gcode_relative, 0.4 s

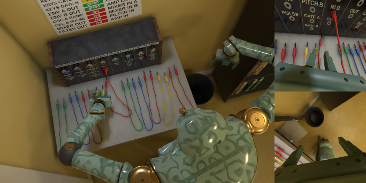R 414 -434 924, 0 -1 -100, -66 -75 1, 110. L 602 227 882, 68 -35 -64, -45 -90 2, 23. Base. Camera 20 225 2227, 34 -12 -93, -46 -89 -6

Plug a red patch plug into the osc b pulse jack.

T2 G91 G1 X22.1 Y-11.0 Z-22.0
